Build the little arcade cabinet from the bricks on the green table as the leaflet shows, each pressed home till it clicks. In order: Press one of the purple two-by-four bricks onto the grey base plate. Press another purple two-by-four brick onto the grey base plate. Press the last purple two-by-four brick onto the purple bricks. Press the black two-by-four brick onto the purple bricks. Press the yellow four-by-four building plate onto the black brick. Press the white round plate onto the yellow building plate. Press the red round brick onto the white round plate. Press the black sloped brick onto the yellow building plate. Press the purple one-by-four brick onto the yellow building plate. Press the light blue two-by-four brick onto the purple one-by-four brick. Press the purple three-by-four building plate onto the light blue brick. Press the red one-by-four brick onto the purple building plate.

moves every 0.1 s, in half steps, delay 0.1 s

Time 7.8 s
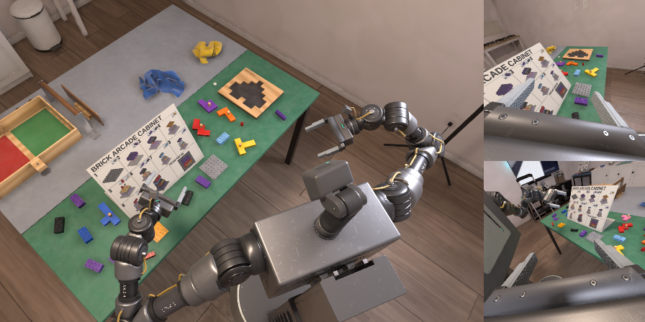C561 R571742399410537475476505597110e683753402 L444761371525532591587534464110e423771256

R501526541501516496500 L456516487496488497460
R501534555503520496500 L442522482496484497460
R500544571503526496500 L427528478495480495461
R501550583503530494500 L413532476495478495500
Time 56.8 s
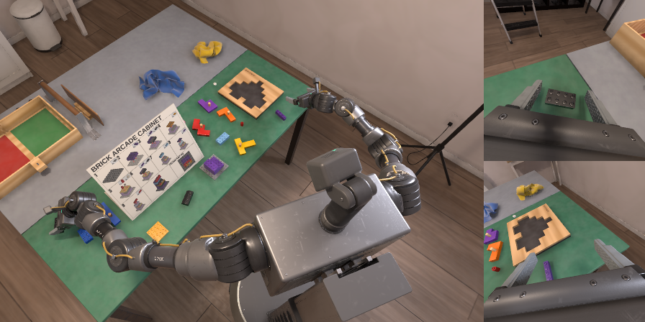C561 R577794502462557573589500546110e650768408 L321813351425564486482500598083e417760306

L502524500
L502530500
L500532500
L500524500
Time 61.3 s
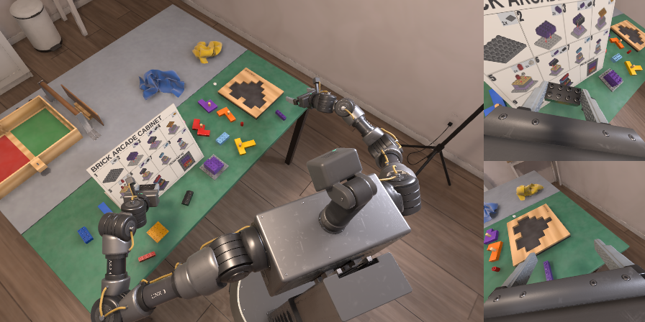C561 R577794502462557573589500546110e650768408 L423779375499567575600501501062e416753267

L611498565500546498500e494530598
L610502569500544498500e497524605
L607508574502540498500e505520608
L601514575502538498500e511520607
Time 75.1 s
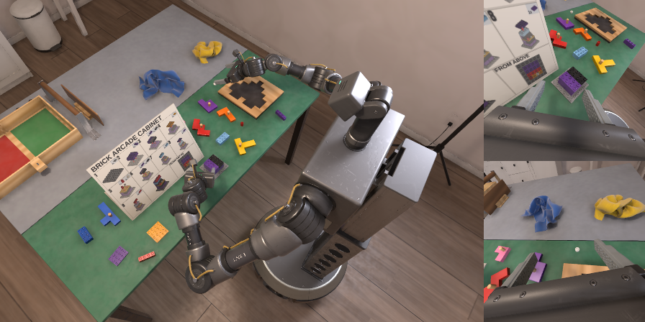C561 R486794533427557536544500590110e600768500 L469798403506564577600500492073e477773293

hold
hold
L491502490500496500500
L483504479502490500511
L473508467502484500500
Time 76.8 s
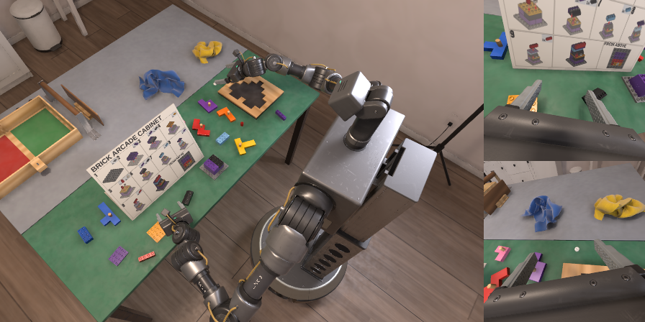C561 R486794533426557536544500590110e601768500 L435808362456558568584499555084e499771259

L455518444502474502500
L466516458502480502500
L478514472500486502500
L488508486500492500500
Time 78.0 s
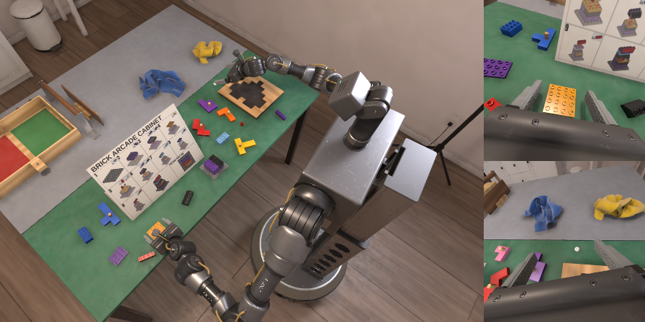C561 R486794533426557536544500590110e601768500 L421817345438556555566500575084e506775258

L500530500
L502518500
hold
hold
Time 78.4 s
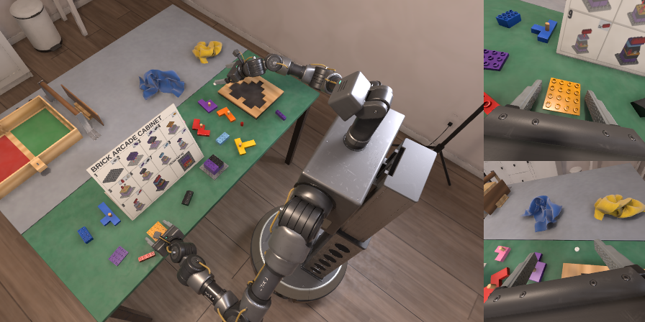C561 R486794533426557536544500590110e601768500 L421823345438556555566500575084e508778260

L500500500
L500500500500500500460
L500500500500500500460
L500500500500500500460
L500500500500500500460
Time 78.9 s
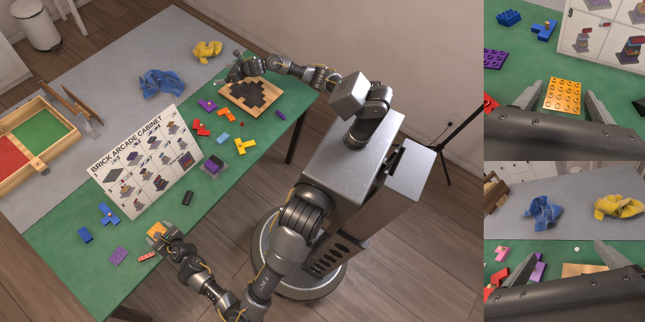C561 R486794533426557536544500590110e601768500 L421823345438556555566500575074e508778260

L500500500500500500460
L500500500500500500490
L500500500500500500490
L500500500500500500490
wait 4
L500486500
L499470504
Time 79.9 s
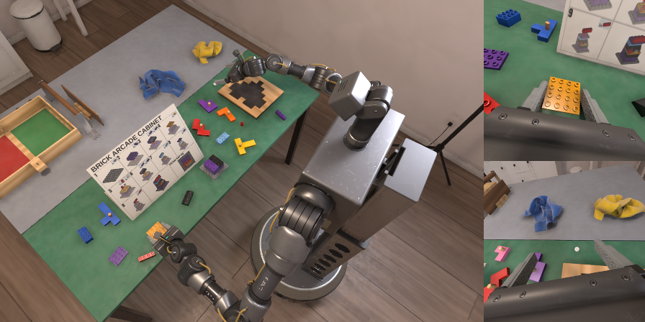C561 R486794533426557536544500590110e601768500 L421823345438556555566500575063e508778260

L500450510
L503436517
L505422529
L509416542500500500500
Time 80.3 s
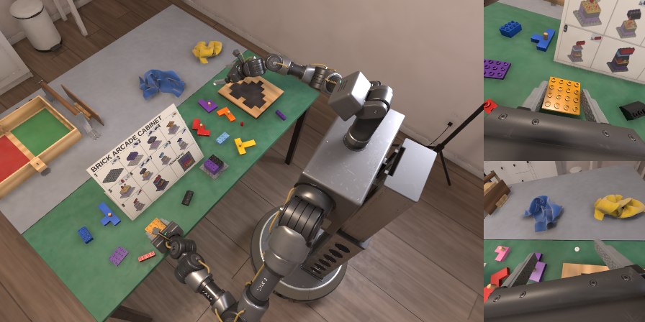C561 R486794533426557536544500590110e601768500 L422814347437556555566500575063e504774258

L511416555
L513418567e445492540
L516422578
L521434582
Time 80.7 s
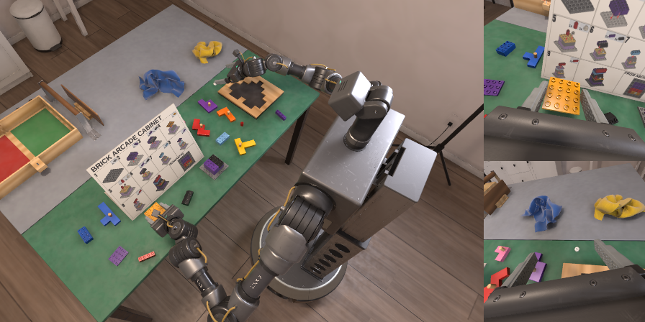C561 R486794533426557536544500590110e601768500 L424795358437556554565500576063e494770262

L528448588
L536458589
L548474591
L556488590
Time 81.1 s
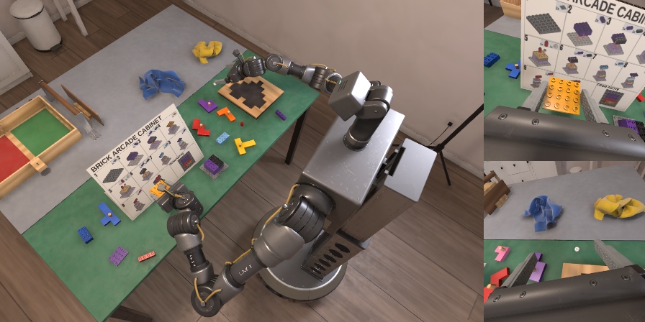C561 R486794533427557536544500590110e601768500 L429785374437556554565500576063e481770279

L563506585
L568518580e487518591
L573530573e497520579
L574536567e508522560
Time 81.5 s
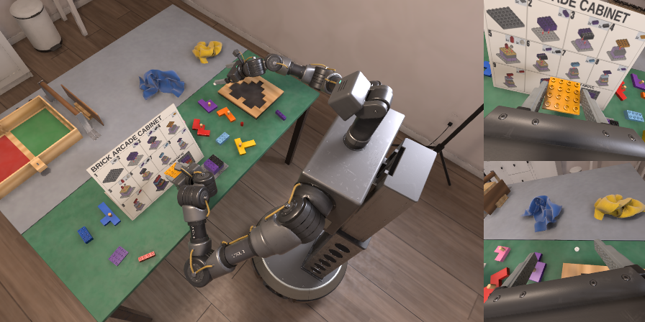C561 R486794533427557536544500590110e601768500 L442783393437556555566500575063e476774300

L566536557500502500500e490492527
L555532546e454446511
L549530534e437422526
L553536537e444418560
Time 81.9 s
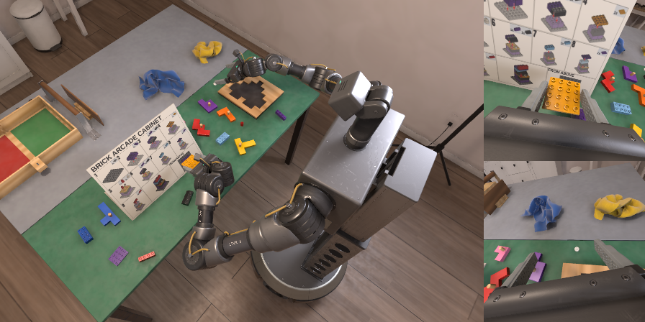C561 R486794533426557536544500590110e601768500 L458792408437556554566500575063e472771309

L560546544e461436587
R500500500 L558554544498500498500e485462593
L552556539e498480589
L540548527e500486573
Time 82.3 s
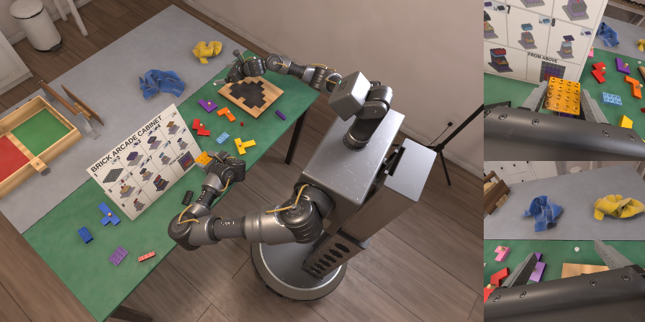C561 R486794533426557536544500590110e601768500 L470800417437555555566500575063e463757326

R500500500 L526538516e499486555
L513526508e498488534
L505516505e497492520
L502508500e497496508
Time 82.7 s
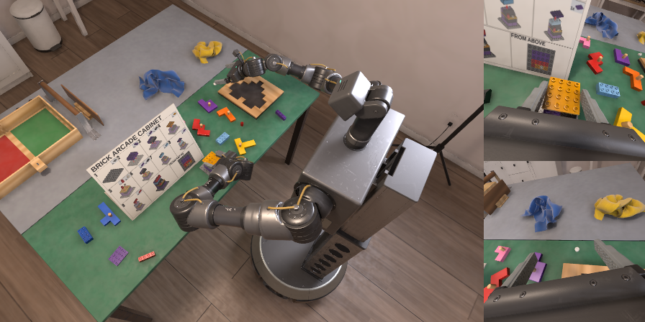C561 R486794533426557536544500590110e600767500 L476808421438556555566500575063e463753339

Le497500504
hold
hold
hold
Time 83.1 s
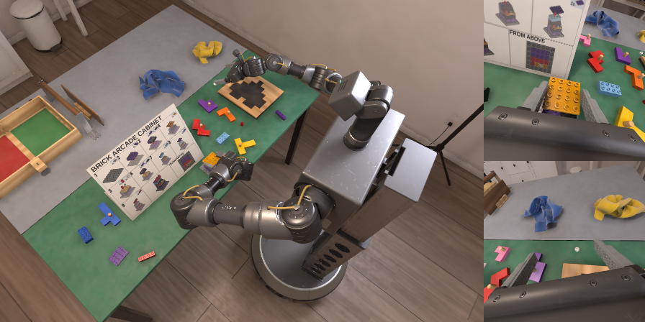C561 R486794533426557536544500590110e600767500 L476809421438556555566500575063e463752340

hold
L502502498
L507502497500502502500
L507504497
L502504498500500500500
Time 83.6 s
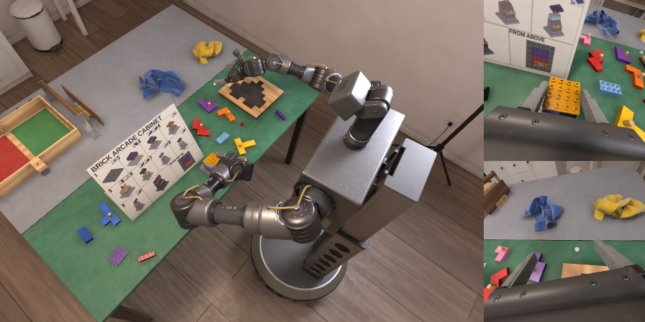C561 R486794533426557536544500590110e601767500 L477810421438556555566500575063e463752341

L500508500
L498508498
L498502502
L498502502
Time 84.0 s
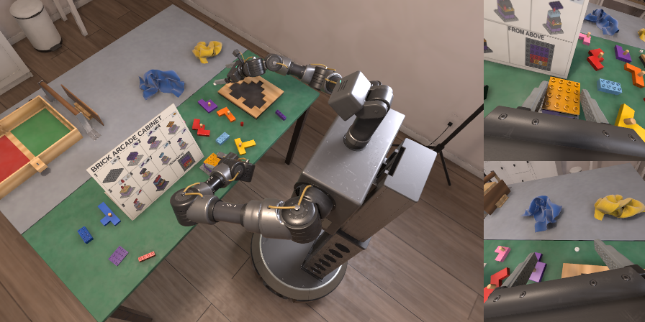C561 R486794533426557536544500590110e601767500 L477811421438556555566500575063e463750343

L500502498
L503502494
L504502499
L504502503
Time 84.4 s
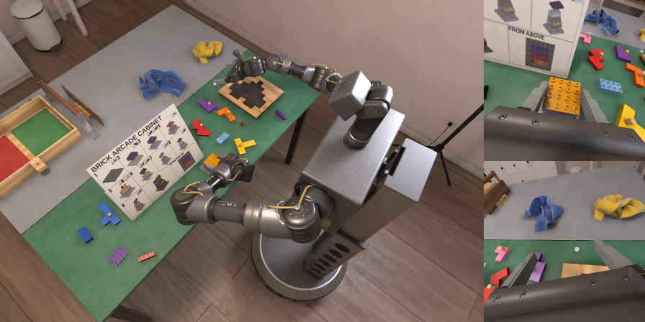C561 R486794533426557536544500590110e601767500 L477811421438556555566500575063e463750343

L499502504
L498504502
L498508500
R500500500 L498512498498500500500
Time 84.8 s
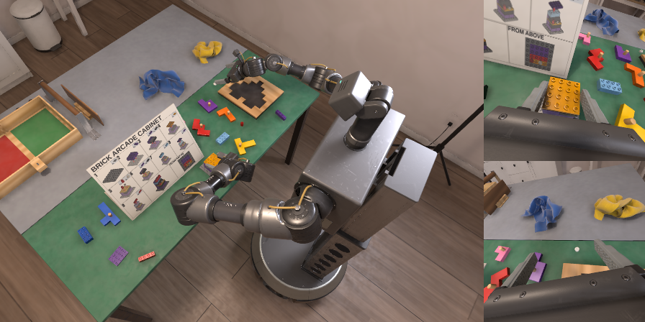C561 R486794533426557536544500590110e600767500 L477811421438556555566500575063e463750343

hold
hold
hold
L498510498
L498506498498500500510
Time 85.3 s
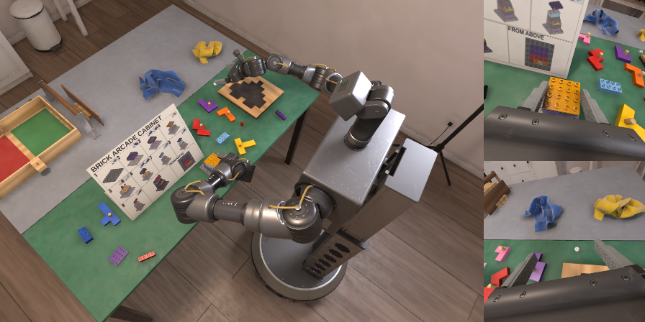C561 R486794533426557536544500590110e601767500 L477811421438555555566500575063e463749344

L498506498498500500506
hold
hold
L502496500
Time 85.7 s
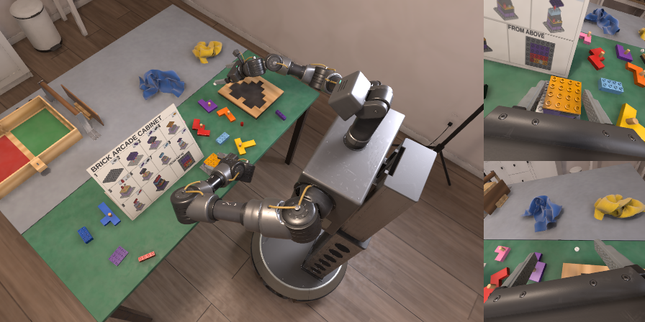C561 R486794533426557536544500590110e601767500 L477812421438556555566500575069e463750344

L502486500
L500476500
L498480498
L500488498
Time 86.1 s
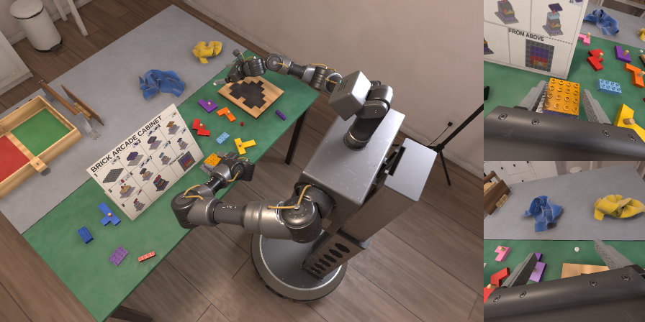C561 R486794533426557536544500590110e601767500 L477809421438556555566501575069e464754340

hold
hold
L500498500502500500468
hold
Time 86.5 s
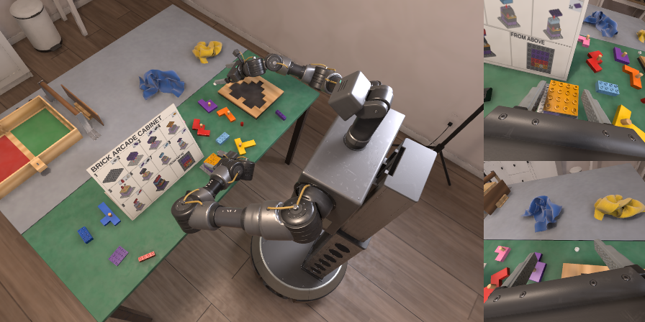C561 R486794533426557536544500590110e601767500 L477808421438556555566500575069e464755338

hold
hold
hold
hold
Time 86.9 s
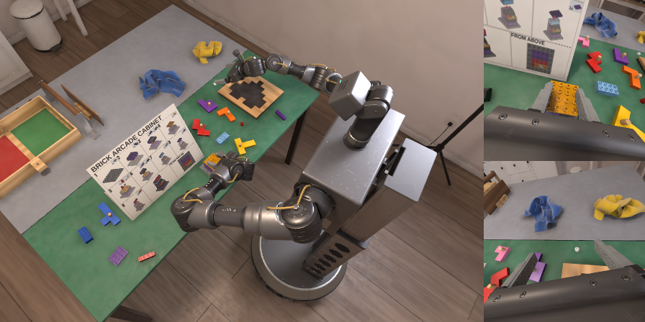C561 R486794533426557536544500590110e601767500 L477808421438555555566500575037e464754338

L500502500
L500508500
L500514500
L502518500498500498500
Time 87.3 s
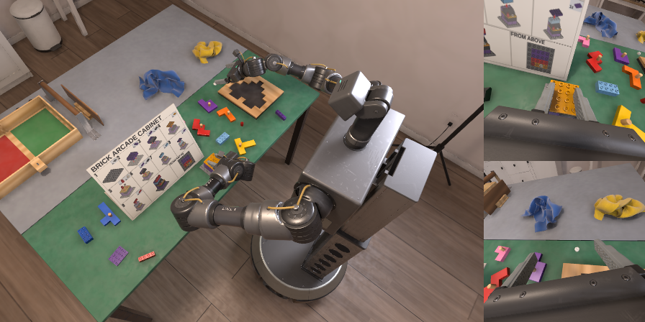C561 R486794533426557536544500590110e601767500 L477809421438555555566500575037e463753339

L502522500496500497500
L503530496494500497500
L503538496490502496500
L503544496
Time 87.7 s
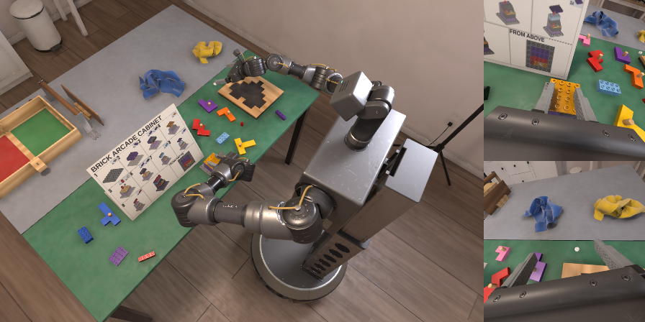C561 R486793533426557536544500590110e601767500 L477810421437555555566500575037e463751342

L503546496491500492500
L503544496493500491500
hold
hold
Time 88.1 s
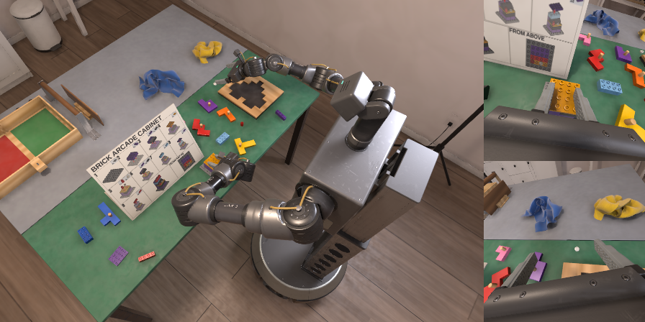C561 R487793532426557536544500590110e601767500 L477811421437555555566501575037e463750343

hold
hold
L500528498495502493500
L500514498499502496500
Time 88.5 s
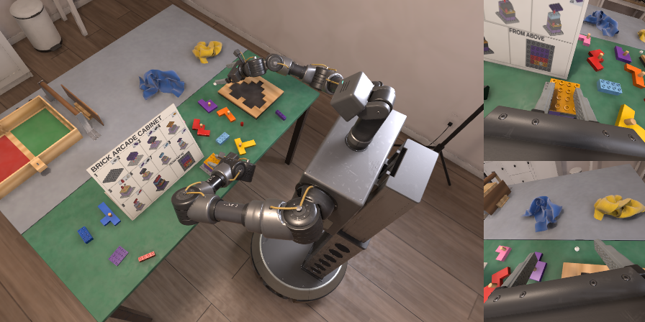C561 R487793532426557536544500590110e601767500 L477811421437555555566501575037e463750343

L500500500
L500488500499500496500
R498498498 L500486498
R500498498 L501492496
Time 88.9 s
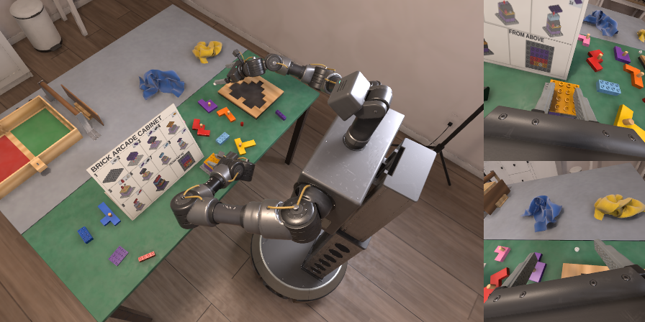C561 R486794533426557536544500590110e601768500 L477809421438555555566500575037e463753341

hold
hold
R502502500 L500500502
R502500500
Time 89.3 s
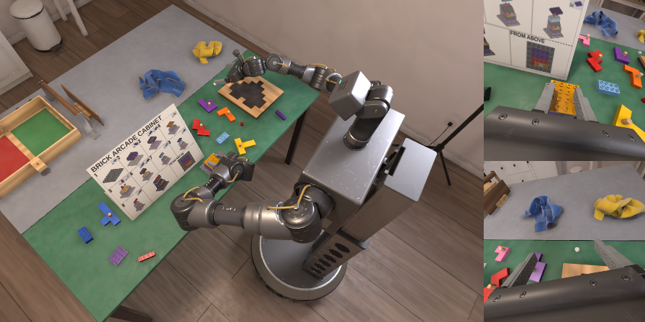C561 R486794533426557536544500590110e600767500 L477809421438556555566500575037e463753339

R497504504 L500494498
R492512509 L498482498
R488522514 L489472490500498500500
R482530521 L477464480
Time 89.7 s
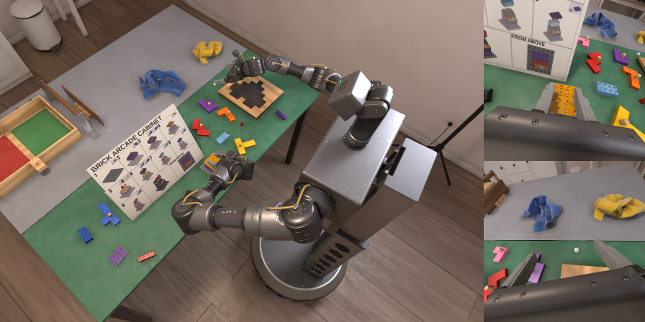C561 R485796534426557536544500590110e600767500 L477806420438556555566500575037e464756337

R477538529500500500460 L461460465500496500500
R472546534500502500460 L445464452500492500500
R472550536500502500460 L431474440500490500500
R472546534500500500460 L422484432502490500500
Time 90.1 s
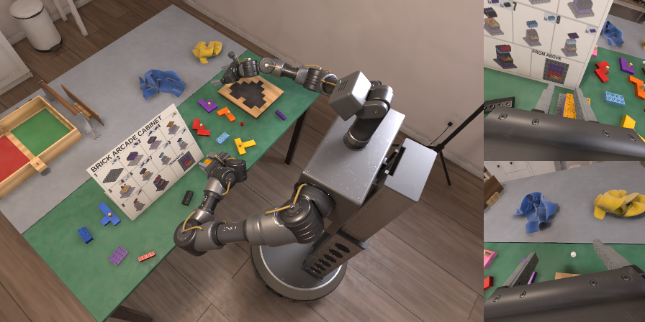C561 R480805541427558536545500590099e594767499 L467799412436557552563500578037e467765320

R480540525500500500460 L418492430502490500500
R487530518502502500460 L415496427500488500500
R494522511502502500471 L420504420498486500500e465392444
R497510506 L423508412498484500500e479406442
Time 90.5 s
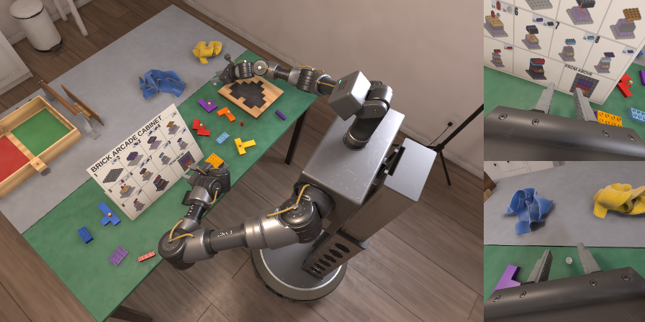C561 R476812546427557537545500589042e586766496 L449797397432556546556500583037e459748307

R496504499500500500500 L434510408500480500500e496440437
L451514405500478498500e506466436
L469518408498478498500e510480449
R504500503 L485524418498478500500e503482468
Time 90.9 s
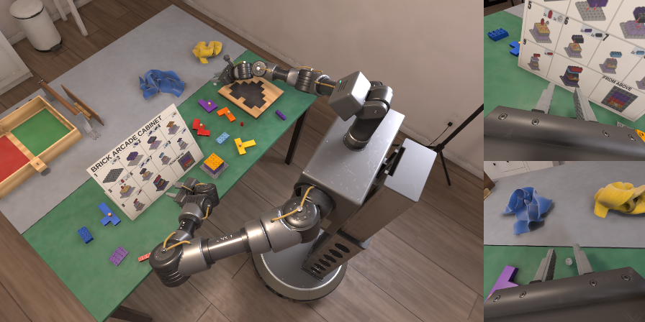C561 R475813546427557537545500589034e584766495 L436799377426557536543499590037e457733293

L499528435500482500500e499476494
L504528454500486500500e489474518
L503520472500492500500e487476528
L500514486500496500500e490484525
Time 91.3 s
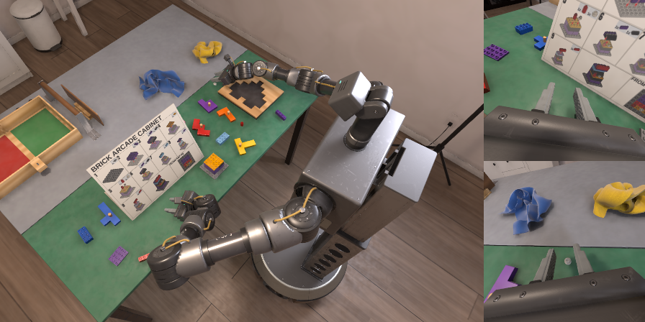C561 R475813547427557537545500589034e584766495 L436805365422557527532499595037e456728291

L501508494e494494513
R500500498 Le497500506
L502500498500498500500
hold
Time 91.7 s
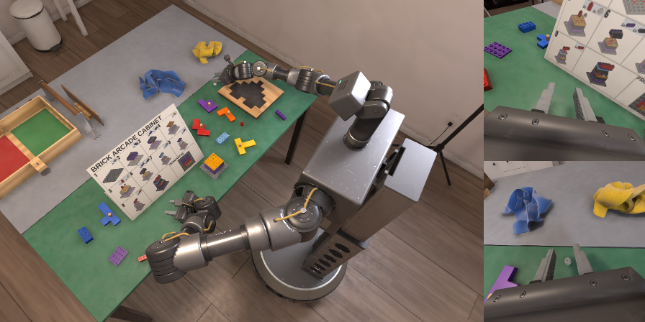C561 R475813547427557537545500589034e584766495 L436806363422557526531499595037e455725294

hold
hold
R500510500500500500480
R498522498
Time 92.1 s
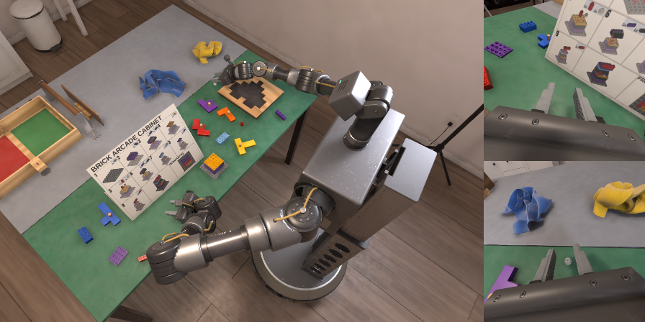C561 R475814547427557537545500589034e584766495 L436806363422557525530499595037e455726294

R498532498
R500534498
R502526500
R500516500
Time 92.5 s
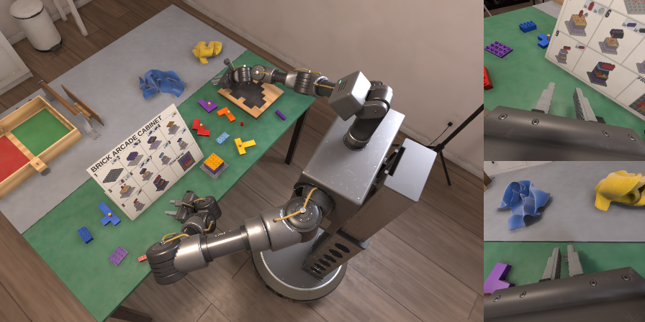C561 R475820546427557537545500589014e582767493 L436806363422557525530499595037e455726294

L500500500
hold
hold
R502500500500500500486
hold
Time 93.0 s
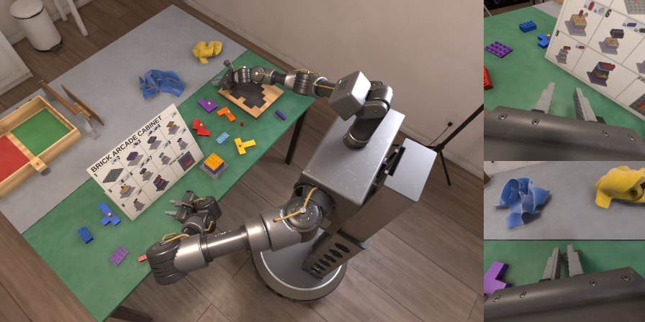C561 R475821546427557537545500589014e581767493 L436807363422557525530499595037e455726294

R500500500
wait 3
R500500500
R500498500
R501488496
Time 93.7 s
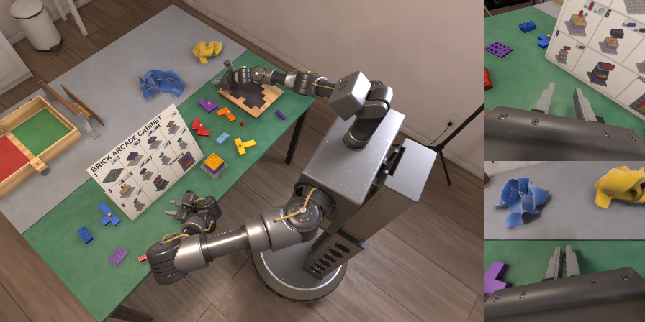C561 R475821546427557537545500589008e581767493 L436806363422557525530499595037e455726294

R501474492
R502464478500498500500
R502458464
R503458442500496500500e536520502
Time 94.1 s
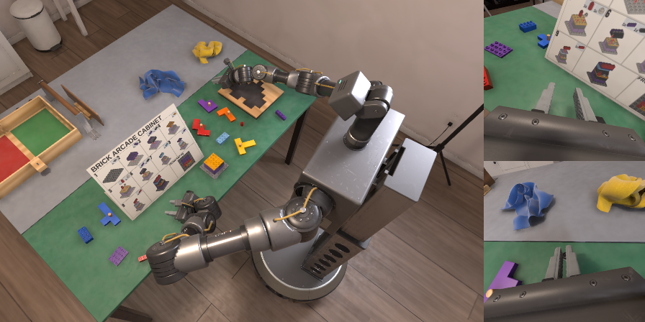C561 R475816543427557537544500590008e584768494 L436806363422557525530499595037e455726294

R503462421500494500500 Le497492506
R503468407500494502500
R503476395500492500500
R504486387498492500500
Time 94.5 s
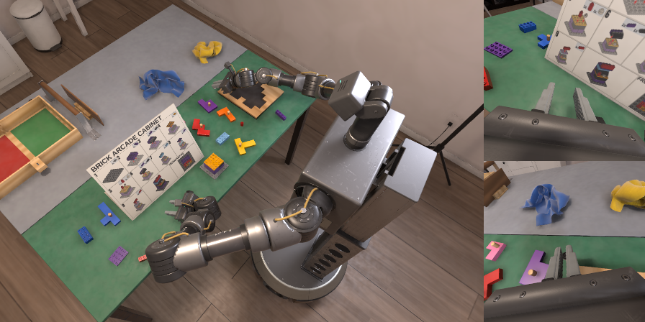C561 R476808525425557534541500591008e592772494 L436806363422557525530499595037e455725295

R502488387498492500500
R502492389500492500500
R502492387500492500500e505530472
R504492387500492500500
